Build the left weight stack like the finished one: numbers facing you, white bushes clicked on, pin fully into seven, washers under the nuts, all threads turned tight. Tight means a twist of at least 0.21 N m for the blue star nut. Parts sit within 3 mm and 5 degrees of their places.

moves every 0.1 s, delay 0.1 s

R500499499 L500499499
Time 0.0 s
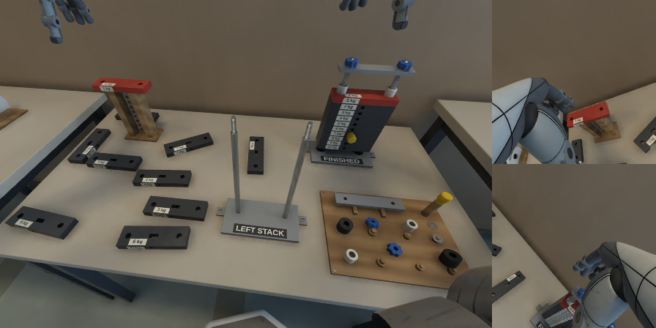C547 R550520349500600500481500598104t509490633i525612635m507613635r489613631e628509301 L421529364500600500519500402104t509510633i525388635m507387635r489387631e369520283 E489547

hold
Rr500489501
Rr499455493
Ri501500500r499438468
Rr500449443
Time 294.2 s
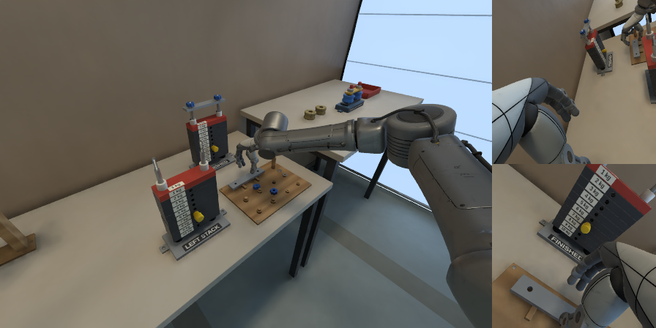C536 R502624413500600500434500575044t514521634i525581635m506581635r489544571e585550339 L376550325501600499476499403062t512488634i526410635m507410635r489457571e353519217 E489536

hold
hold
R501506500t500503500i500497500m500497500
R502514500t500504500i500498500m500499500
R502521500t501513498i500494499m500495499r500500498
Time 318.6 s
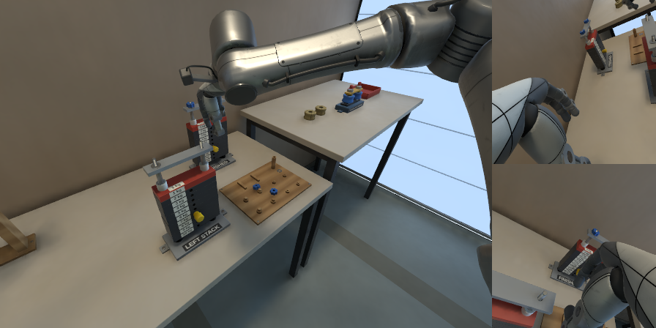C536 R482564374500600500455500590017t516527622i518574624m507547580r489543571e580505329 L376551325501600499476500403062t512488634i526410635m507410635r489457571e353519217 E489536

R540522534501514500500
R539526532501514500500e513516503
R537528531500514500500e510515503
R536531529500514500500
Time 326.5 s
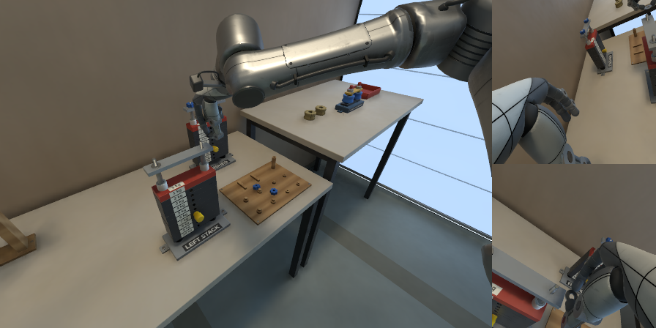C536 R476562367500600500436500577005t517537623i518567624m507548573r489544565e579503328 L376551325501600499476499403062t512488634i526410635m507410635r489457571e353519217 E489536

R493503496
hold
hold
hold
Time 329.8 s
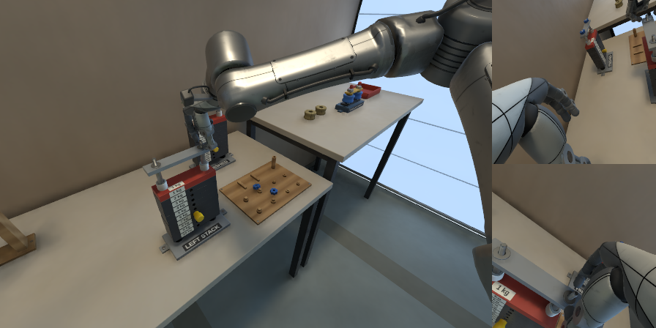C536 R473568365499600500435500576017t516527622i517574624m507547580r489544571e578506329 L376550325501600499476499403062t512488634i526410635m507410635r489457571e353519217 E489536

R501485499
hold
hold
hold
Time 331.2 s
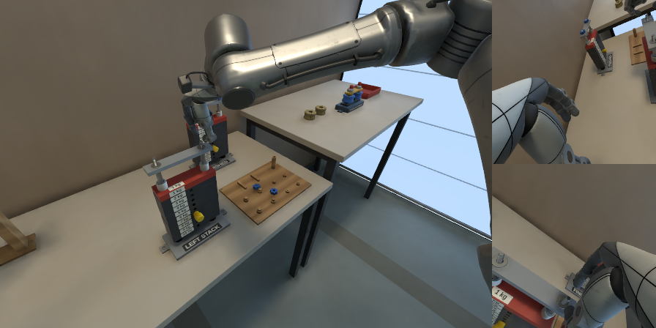C536 R473564366500600500435500576018t516527623i517575625m507547581r489544571e578504328 L376550325501600499476499403062t512488634i526410635m507410635r489457571e353519217 E489536

Rt494469510i506531508m499546550
Rt495472504i507521503m501560539
Ri506511499m502543515
Rt499493498i503505499m501524501
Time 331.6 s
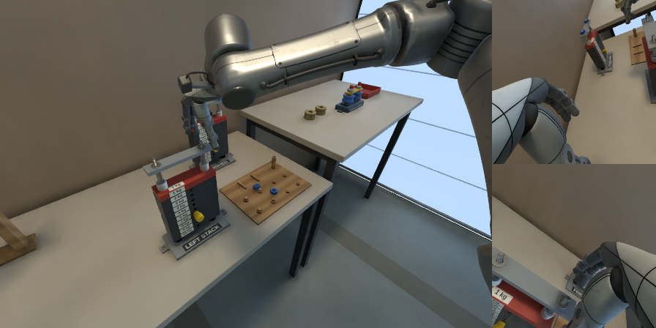C536 R473564366500600500435500576093t509494634i524609636m506598636r489544571e578504328 L376550325501600499476499403062t512488634i526410635m507410635r489457571e353519217 E489536

hold
hold
R507497500499497500500t501505500i500498500m500493500
R512495501498493501500t501508500i500494500m500488500
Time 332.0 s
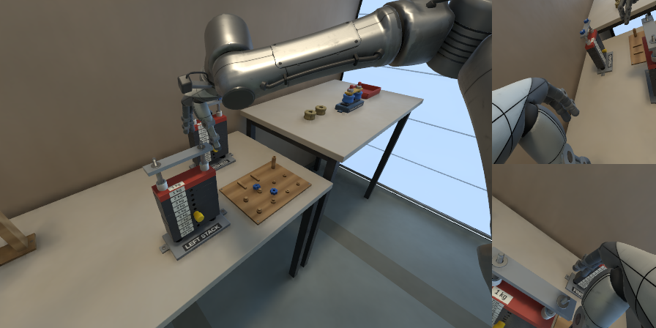C536 R474564366500600500433500575102t509492633i525611635m507610635r489544571e579504328 L376551325501600499476500403062t512488634i526410635m507410635r489457571e353519217 E489536

R517494503497489502500t502510500i500491500m500487500
R519493504497485502500t502510500i500491499m500489500
R520492504496482502500t502510500i500490500m500490500
R519493504496481502500t502510500i500490500m500490500
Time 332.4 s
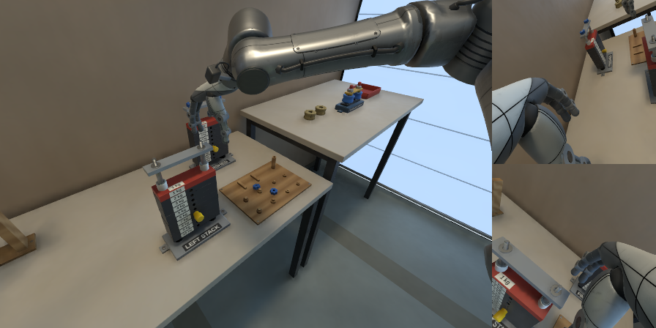C536 R481561367498600495420501560075t511505633i525598635m507594635r489544571e587507327 L376550325501600499476500403062t512488634i526410635m507410635r489457571e353519217 E489536

R518494504495481502500t502511500i500490500m500490500
R517494504495481502500t502511501i500490500m500490500
R516495504495481501500t502510500i500490500m500495500
R516495504495481501500t500503500i500495500m500496500
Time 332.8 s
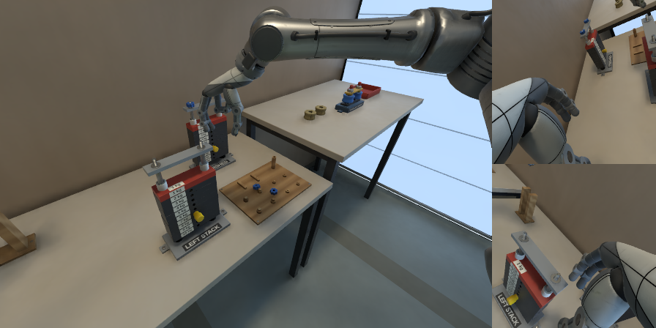C536 R487559369497599488408502539051t513517634i525587635m507583635r489544571e591511328 L376550325501600499476500403062t512488634i526410635m507410635r489457571e353519217 E489536

R516495503495481500500t500502500i500495500e494513508
R515496503495481500500i500499500m500499500e490511509
R515496503495481499500t500506500i500497500m500497500r500500498
R516496504495481499500t500501500m500499500r500500501
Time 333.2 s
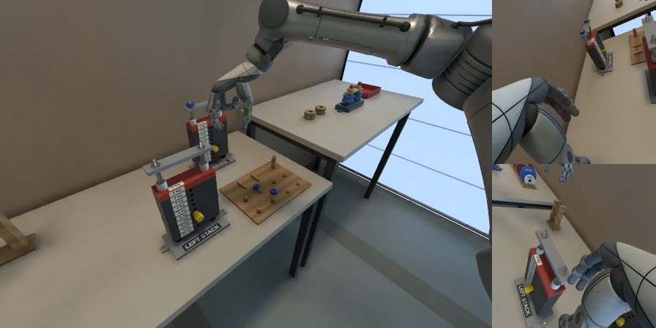C536 R493558370501598481401503512044t514520634i525581635m507580635r489544571e591517330 L376550325501600499476500403062t512488634i526410635m507410635r489457571e353519217 E489536

R516496504495481498500t500502500m500499500r500500501
R516496504495481498500t500499500m500501500
R517497504495481498500
R518497504496481497500
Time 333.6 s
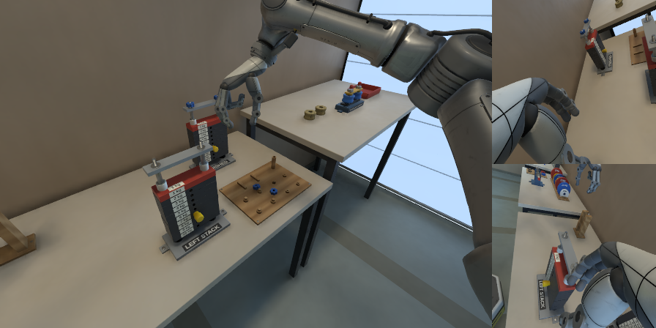C536 R499556372508597475401505484041t514522634i525579635m507579635r489544572e585521334 L376551325501600499476500403062t512488634i526410635m507410635r489457571e353519217 E489536

R519497504496482497500
R519497503496484497500
R517498503497488497500
R513498502499491497500e486498502
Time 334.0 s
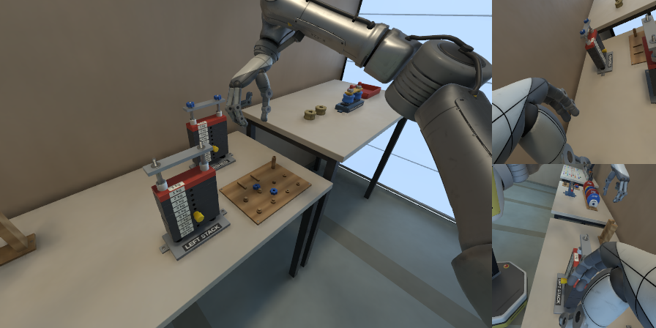C536 R507555373517595473408505461041t514522634i525579635m507580635r489544572e578524337 L376551325501600499476499403062t512488634i526410635m507410635r489457571e353519217 E489536

R508498501
hold
hold
hold
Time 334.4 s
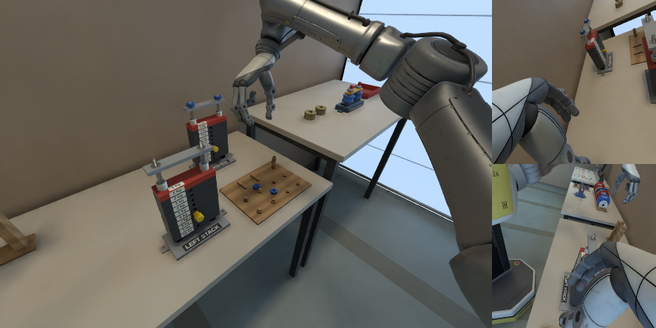C536 R510555374521594473411507455041t514522634i525579635m507580635r489544572e575523337 L376550325501600499476500403062t512488634i526410635m507410635r489457571e353519217 E489536

B503499500
B512498500
B524496500
R501502502499500500500 B535494500
R501503504 B543493500
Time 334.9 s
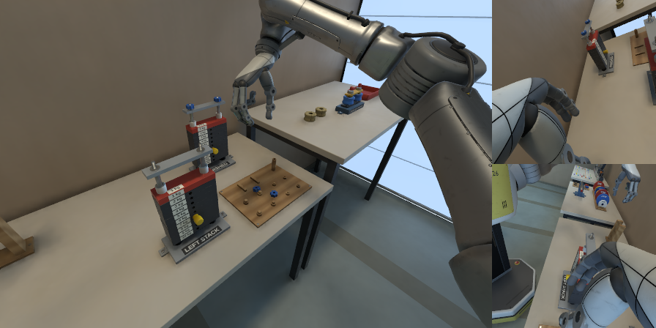C536 R509554375521594474411507455041t514522634i525579635m507580635r489544572e574524341 L376550326501600500476500403062t512488634i526410635m507410635r489457571e353520221 E489536

B547492500
B545493500
B539493500
B530495500
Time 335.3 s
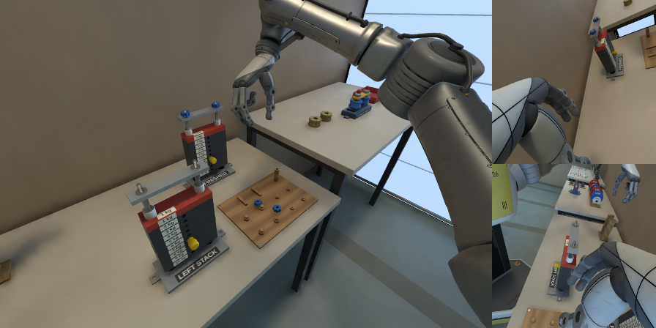C536 R510555374521594472411507455041t514522634i525579635m507580635r489544572e575523337 L376551325501600499476499403062t512488634i526410635m507410635r489457571e353519216 E489536

B519497500
hold
hold
hold
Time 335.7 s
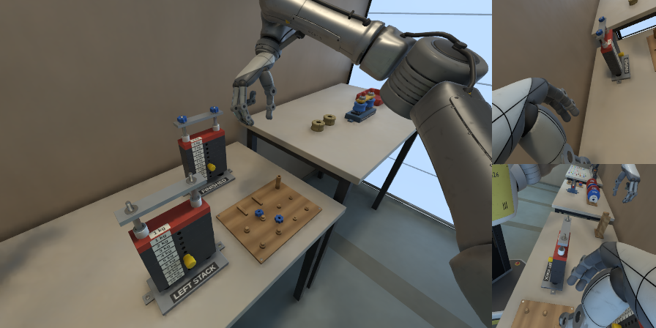C536 R510555373521594473411507455041t514522634i525579635m507580635r489544572e575523336 L376551324500600499476499403062t512488634i526410635m507410635r489457571e353519215 E489536

hold
hold
R501510501 L501500502
R501518499
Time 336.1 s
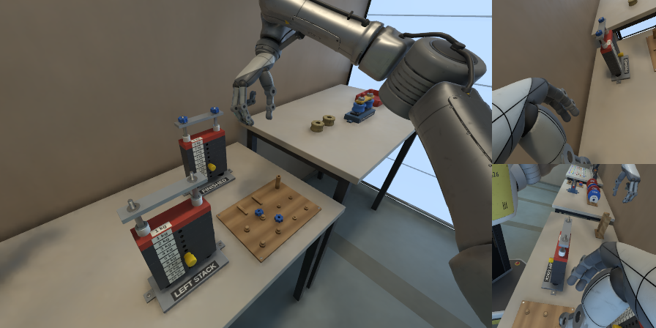C536 R510555374521594473411507455041t514522634i525579635m507580635r489544572e575523338 L376550325501600499476500403062t512488634i526410635m507410635r489457571e353519217 E489536

R502529498
R502539499
R502548500e505522504
R501552500
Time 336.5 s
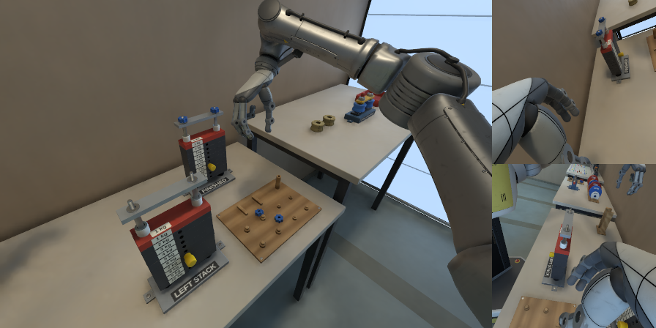C536 R510566374521594473411507455041t514522634i525579635m507580635r489544572e578530339 L376550325501600499476500403062t512488634i526410635m507410635r489457571e353519217 E489536

R501552500
R501552499
R501552500e500528503
R501553499e498526503
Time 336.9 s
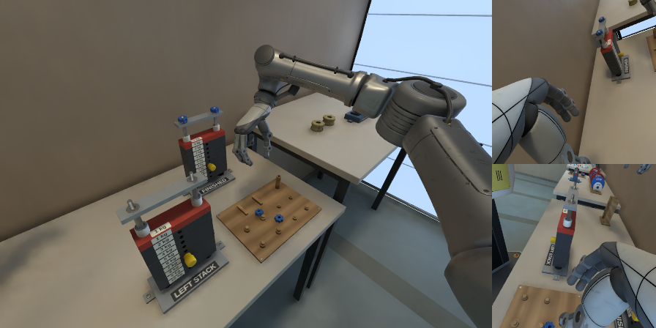C536 R510591374521594472411507455041t514522634i525579635m507580635r489544572e580543340 L376550325501600499476499403062t512488634i526410635m507410635r489457571e353519217 E489536

R501553500e496528503
R501552500e496529503
R501548500e495527501
R501543499e492524502
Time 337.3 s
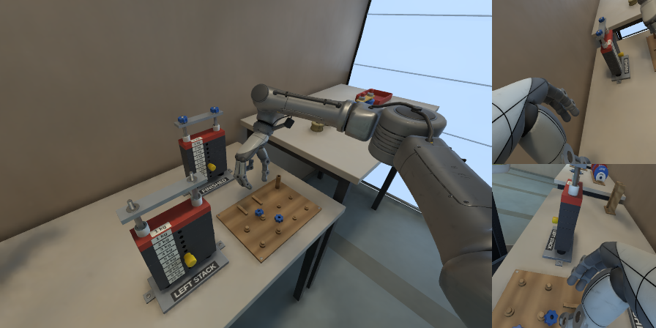C536 R510611375521594472411507455041t514522634i525579635m507580635r489544572e579552341 L376550325501600499476500403062t512488634i526410635m507410635r489457571e353519217 E489536

R501532499
R501523499
R500509500
R501503499
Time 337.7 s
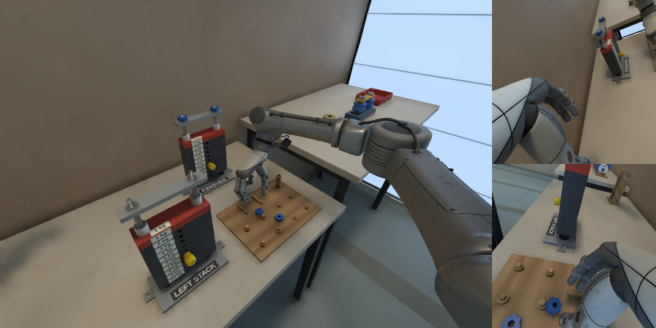C536 R509625375521594473411507455041t514522634i525579635m507580635r489544572e578558341 L376550325501600499476499403062t512488634i526410635m507410635r489457571e353519217 E489536

hold
hold
R504503494500500501500t500503500i500497500m500497500
R507508490500500502500t500504500i500498500m500498500r500500499
R509515488t500501500i501500500m500499500r500500499
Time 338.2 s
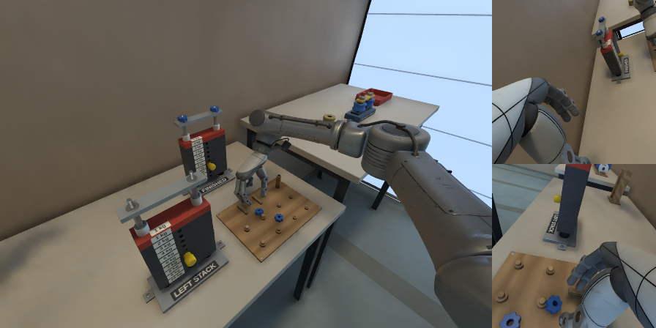C536 R510626374521594473411507455040t514523634i525578635m507579635r489544572e579559341 L376550325501600499476499403062t512488634i526410635m507410635r489457571e353519217 E489536

R508518489499500502500t500501500i501500500m500499500r500499500
R505519492t500508498i500496499m500496499r500500499
R502515497t500500501i500499500m500499500r500500501 L501499499
R501508499t500498501
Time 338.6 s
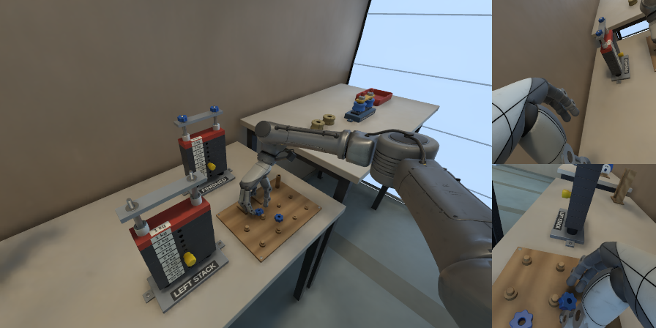C536 R512633370518594472411504455034t515527634i526576635m506576635r489543571e583564339 L376550325501600499476500403062t512488634i526410635m507410635r489457571e353519217 E489536

R501502499r500500501
Rt500499500
Rm500502501
Rt501503500i500499500m500500501
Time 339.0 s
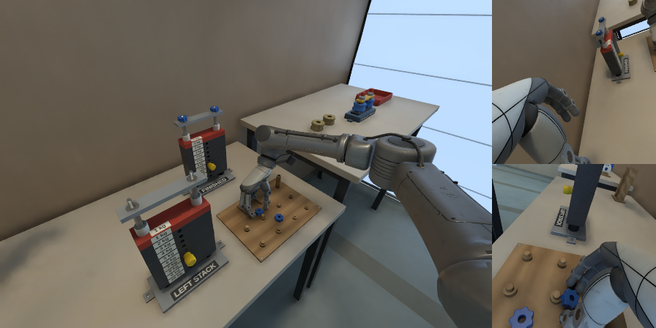C536 R512636370518594472411504455035t514525634i526577635m507576635r489543572e583565339 L376550325501600499476500403062t512488634i526410635m507410635r489457571e353519217 E489536

Rt501506500i500496500m500496501
hold
Rt501505500i500496500m500495500
Rt501505500i500496500m500495500
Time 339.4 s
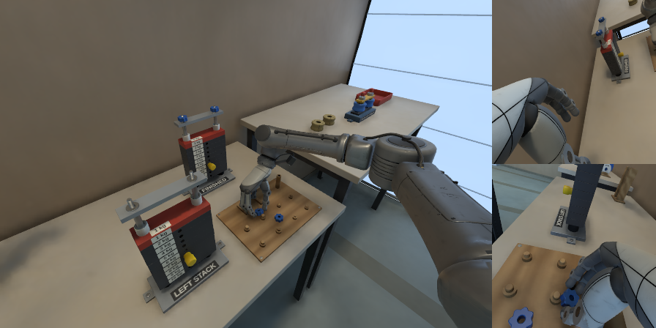C536 R512636370518594472411504455026t515530634i526573635m507572635r489543572e583565339 L376550325501600499476500403062t512488634i526410635m507410635r489457571e353519217 E489536

Rt500502500i500496500m500495500
Rt500499500i500496500m500500499
Rt501505499i499499500m500498499
Rt502514496i499497499m500495498r500500498
